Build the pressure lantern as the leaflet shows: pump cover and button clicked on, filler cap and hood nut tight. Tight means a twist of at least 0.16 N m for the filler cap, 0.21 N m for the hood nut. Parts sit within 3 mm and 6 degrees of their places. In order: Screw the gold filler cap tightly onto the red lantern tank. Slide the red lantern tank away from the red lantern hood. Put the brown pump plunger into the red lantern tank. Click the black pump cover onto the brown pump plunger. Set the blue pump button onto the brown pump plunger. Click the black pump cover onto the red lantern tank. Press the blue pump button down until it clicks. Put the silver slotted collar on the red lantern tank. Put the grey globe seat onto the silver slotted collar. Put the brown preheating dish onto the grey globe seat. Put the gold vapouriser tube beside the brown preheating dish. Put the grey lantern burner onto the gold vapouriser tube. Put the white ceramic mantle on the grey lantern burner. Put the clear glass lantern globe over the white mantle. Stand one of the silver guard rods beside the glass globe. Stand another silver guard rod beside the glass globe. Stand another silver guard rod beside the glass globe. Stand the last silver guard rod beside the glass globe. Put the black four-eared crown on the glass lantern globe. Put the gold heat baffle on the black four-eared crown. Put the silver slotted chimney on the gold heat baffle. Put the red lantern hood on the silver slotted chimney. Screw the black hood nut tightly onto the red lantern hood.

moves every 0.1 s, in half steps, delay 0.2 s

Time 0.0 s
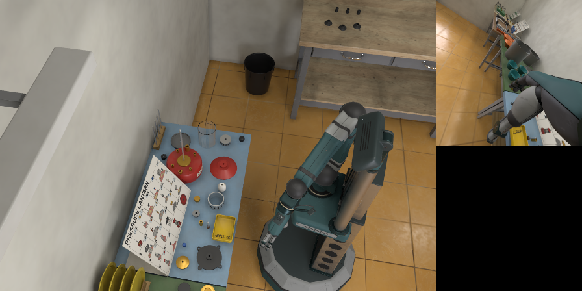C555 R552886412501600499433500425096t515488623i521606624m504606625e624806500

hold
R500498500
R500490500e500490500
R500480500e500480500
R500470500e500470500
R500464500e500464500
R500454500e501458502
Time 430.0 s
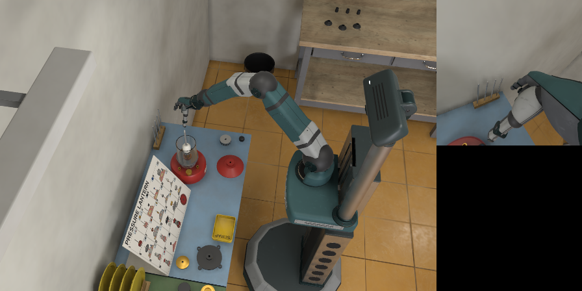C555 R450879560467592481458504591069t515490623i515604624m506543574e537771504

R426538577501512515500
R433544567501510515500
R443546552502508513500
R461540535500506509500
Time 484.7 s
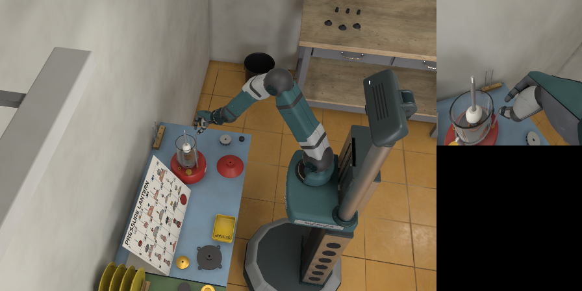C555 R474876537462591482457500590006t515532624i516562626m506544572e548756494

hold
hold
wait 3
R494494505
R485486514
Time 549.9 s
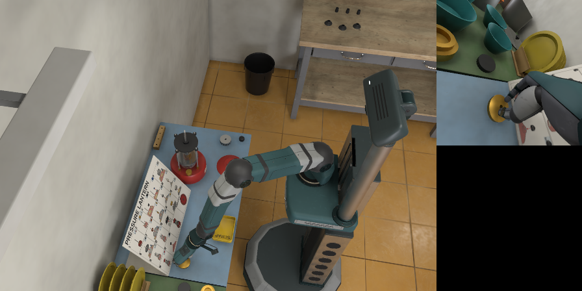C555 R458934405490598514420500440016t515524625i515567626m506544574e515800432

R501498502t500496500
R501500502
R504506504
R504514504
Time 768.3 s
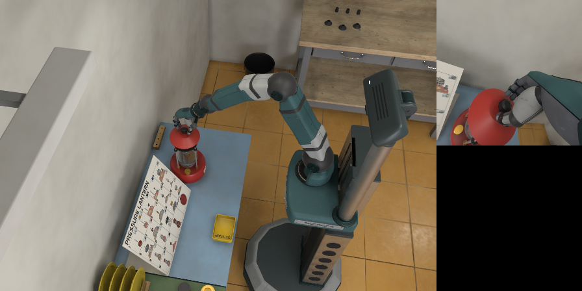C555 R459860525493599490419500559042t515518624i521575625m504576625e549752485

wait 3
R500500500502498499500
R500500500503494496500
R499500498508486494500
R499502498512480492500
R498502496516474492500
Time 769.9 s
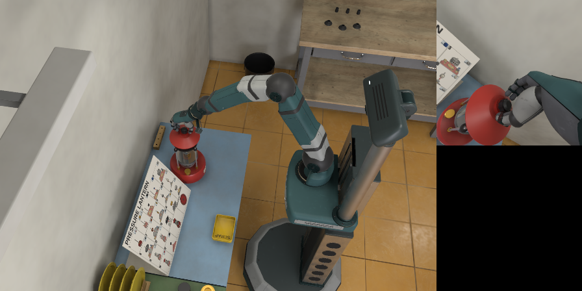C555 R459861525503599510405500531042t515518624i521575625m504576625e548753484

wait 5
Rt500505500i500495500m500495500
hold
Ri500495500m500495500
Rt500504500i500495500m500495500
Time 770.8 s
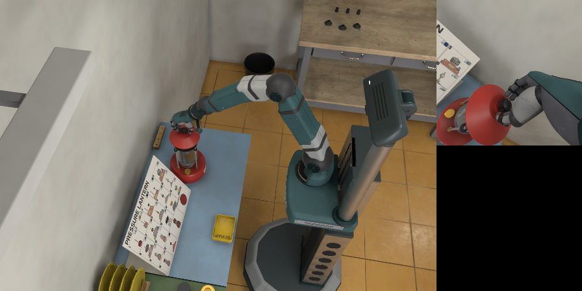C555 R459861525503599510405500531038t515520624i521573625m504573625e548753484

Rt500504500i500495500m500495500
Ri500495500m500495500
Rt500504500i500495500m500495500
Rt500504500i500495500m500495500
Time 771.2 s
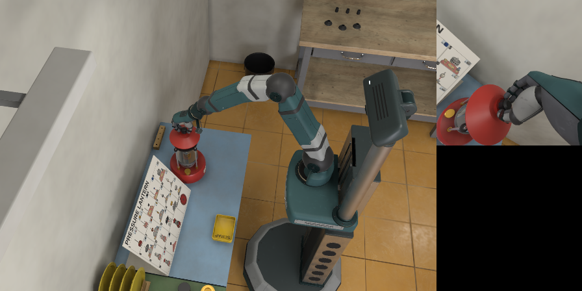C555 R459861525503599510405500531027t516525624i521567625m504567625e548753484

Rt500501500i500499500m500499500
Rt501514496i499491497m500496498
Rt502528490i499483493m500491496
Rt504536484i499477490m500488494
hold
R500500500498502501500t503535485i498477491m501486495
R500498500496506502500m501486495
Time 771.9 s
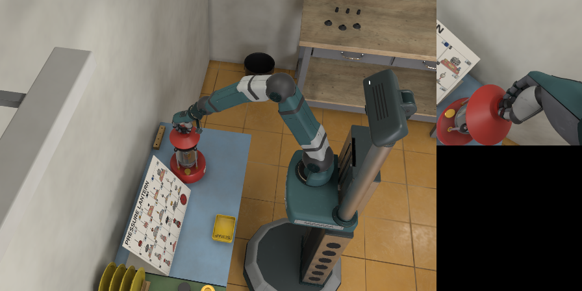C555 R459861524503599510405500530020t516529624i522562625m504564625e548753484

R499498503494510501500
R501500506492512502500
R501498506491516504500
R503498505491516504500
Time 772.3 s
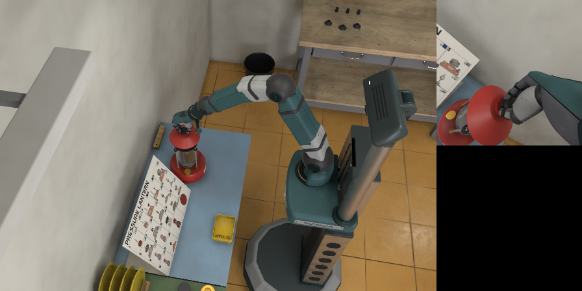C555 R459861524503600508406500534020t514529624i518563625m503564626e548753484

R503500505491516504500
R504500507493512504500
R503500505495508503500t508536484m501486494
R503500505496506500500
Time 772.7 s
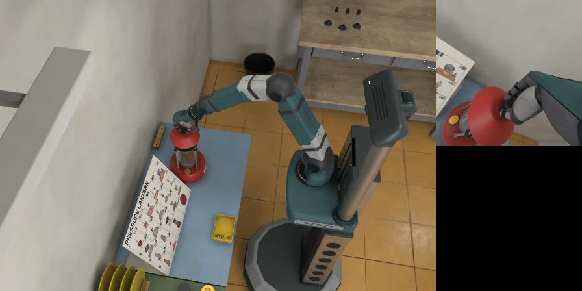C555 R459861524500600501410500543020t512529624i518562625m503564626e548753485

hold
hold
hold
hold
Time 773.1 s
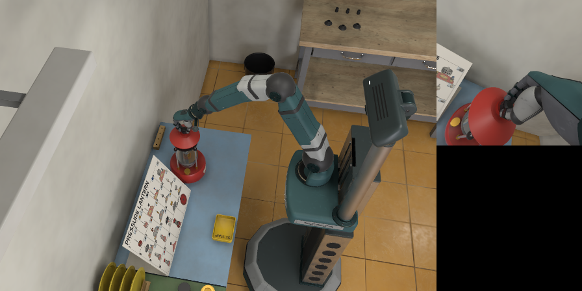C555 R459861524499600498411500546020t511528624i518562625m503564625e548753485

hold
Rt510536484
R502500504498504501500
R502500504496506502500
R503500505495508503500
R503500505493512504500
R504500504493514504500
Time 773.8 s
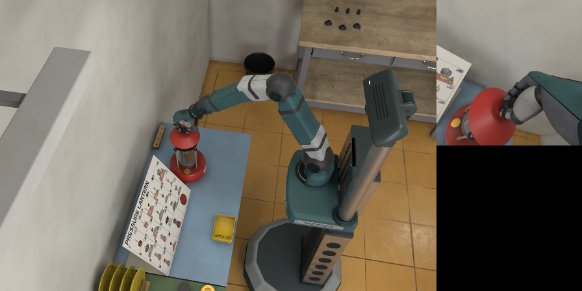C555 R459861524499600497412500548020t511528624i518562625m503564625e548753485

R504500504493512504500
R504500504495510503500
R504500504495508503500
R504500504496506502500
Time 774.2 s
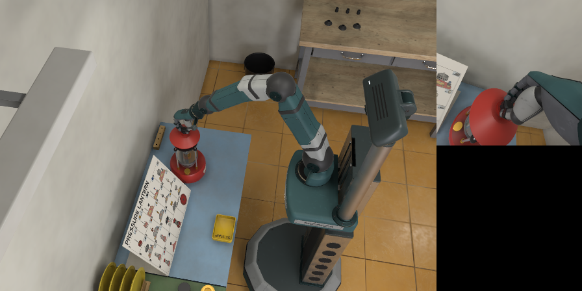C555 R459861524495600493416500554020t511529624i518562625m503565625e549753485

hold
Rt512536484i502478490
hold
hold
hold
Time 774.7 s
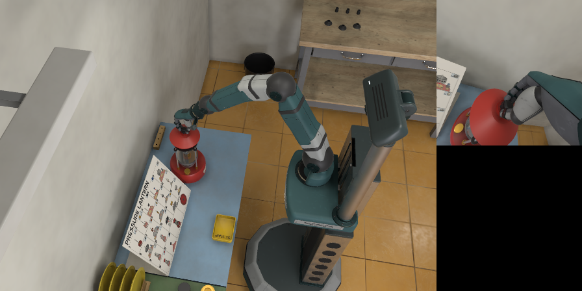C555 R459861524494600492417500556020t511529624i518562625m503565625e549753485

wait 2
R501500502498504501500
R501500502496506502500
R501500502495510503500
R503500501494512505500
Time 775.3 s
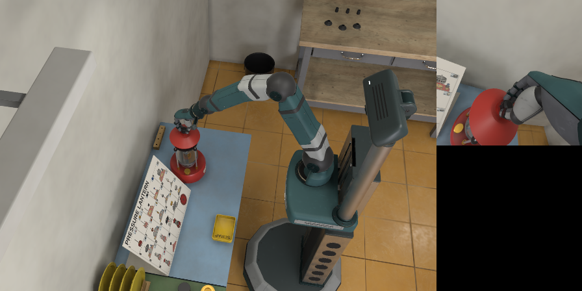C555 R459861524494599491418500557019t512528624i520561625m503564625e549753485

R504500503492514506500
R504500503492514506500
R504500503493510504500t513536484i500479491
R503500501495508503500
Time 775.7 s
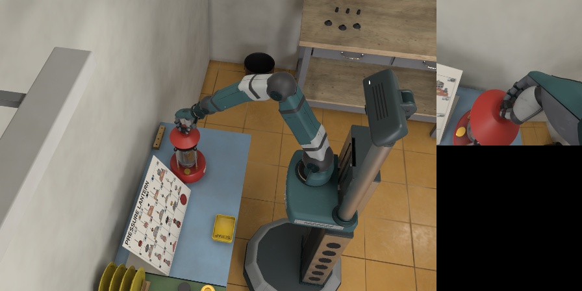C555 R459861525490599488422500563019t512528624i520561625m503565625e549752485

hold
R503500501
hold
hold
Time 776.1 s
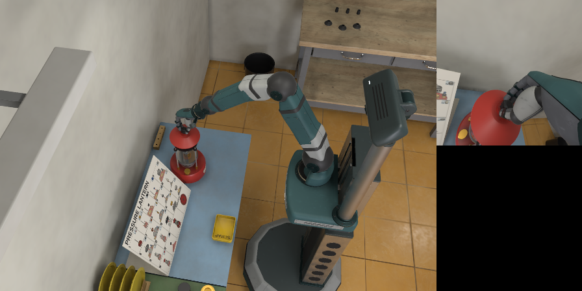C555 R459861525488598486425500566020t513528624i519561625m503565625e549752485

hold
hold
hold
R502500499498504501500
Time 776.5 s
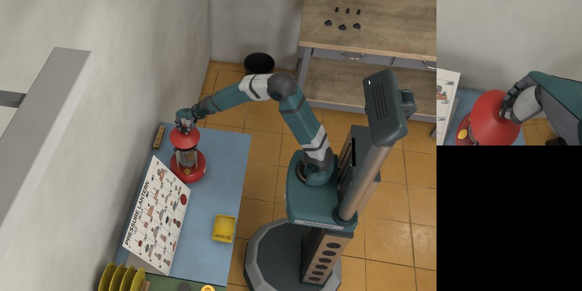C555 R459861525488598486425500566020t513528624i519561625m503564625e549752485

R502500499496504502500
R503500501495508503500
R503500501494512505500
R503500501492514506500
R503500501492514506500
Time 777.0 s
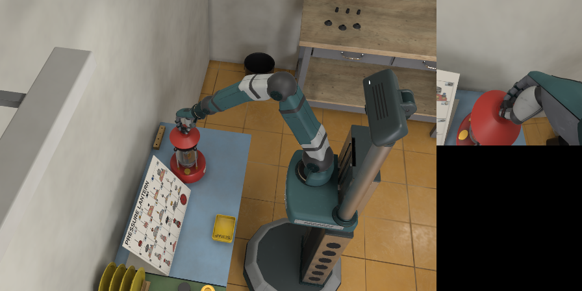C555 R459861525486598485426500567020t513528624i519561625m503564625e549752485

R503500501494510505500
R503500501496508504500t512537483m501487496
hold
R502500499
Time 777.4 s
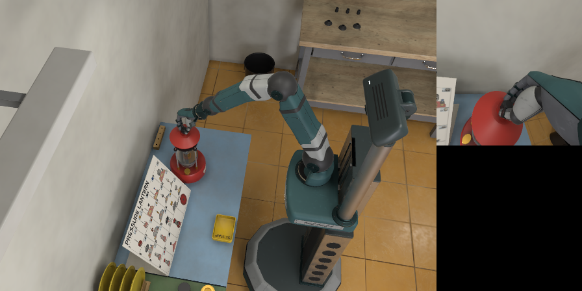C555 R459860525481597482431500572020t513528624i519561625m503564624e550752485

hold
hold
hold
hold
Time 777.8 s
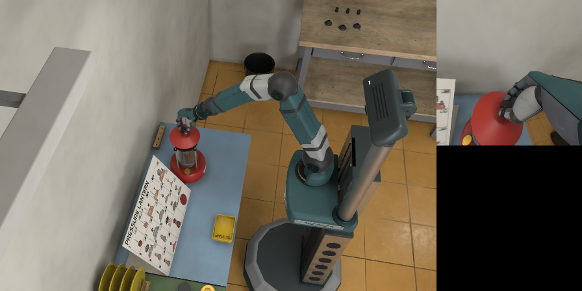C555 R459860525480596482432499573019t514528624i519561625m503564624e550752485

hold
Rt505520494i501489496m500494499
R501498497t499500500i500499500m500500501
R501496497t499498500i500502500m500502500
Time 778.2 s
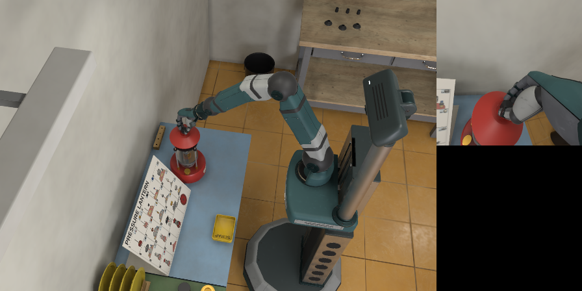C555 R459861525480596482432499573019t516529624i519562625m503564624e550752485

Rt500496500i499504500m500504500
R501496497t500490499i499511499m500511500
Rt500490499i501513499m501513500
R500496500t500494500i502510500m501509501
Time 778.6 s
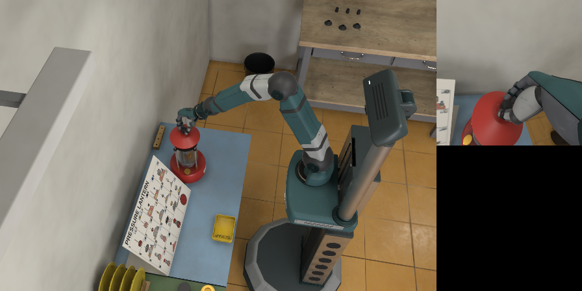C555 R459860525480596482432500574025t515526624i519565626m503567624e550752485

Ri502503501m501501501
hold
Rt500501500
hold
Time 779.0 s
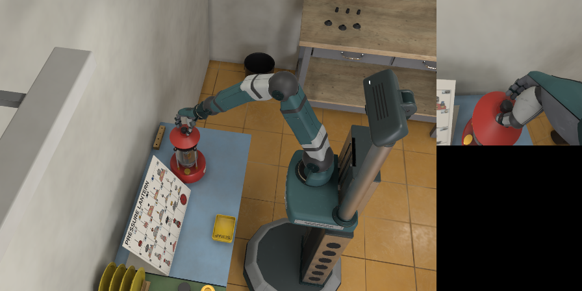C555 R459860525480596481433500574045t515517624i520577625m504578625e550752485

hold
hold
hold
R500488500
R500476500
